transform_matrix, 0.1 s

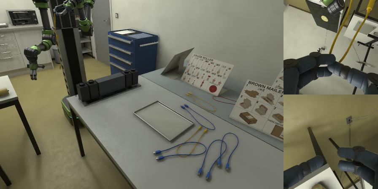R 370 -479 833, 30 -23 -92, 91 -21 35, 21, tips 0 -20 129, 12 19 130, -12 18 130. L 449 -220 1340, -17 -88 -44, 95 -2 -31, 0, tips 0 4 129, 12 -1 130, -12 -3 131. Base. Camera 1931 -592 1479, -66 55 -51, 63 77 3
right matrix: 0.279 0.912 0.299 0.370 0.948 -0.213 -0.234 -0.479 -0.150 0.349 -0.925 0.833; gripper: 0.021; thumb: 0.000 -0.020 0.129; index: 0.012 0.019 0.130; middle: -0.012 0.018 0.130
left matrix: -0.263 0.950 -0.168 0.449 0.474 -0.024 -0.880 -0.220 -0.840 -0.311 -0.444 1.340; gripper: 0.000; thumb: 0.000 0.004 0.129; index: 0.012 -0.001 0.130; middle: -0.012 -0.003 0.131
base: 0.000 0.000 0.000

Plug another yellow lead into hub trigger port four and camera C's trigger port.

right index: 0.012 0.018 0.130
left thumb: 0.000 -0.006 0.123; index: 0.012 0.006 0.126; middle: -0.012 0.005 0.126
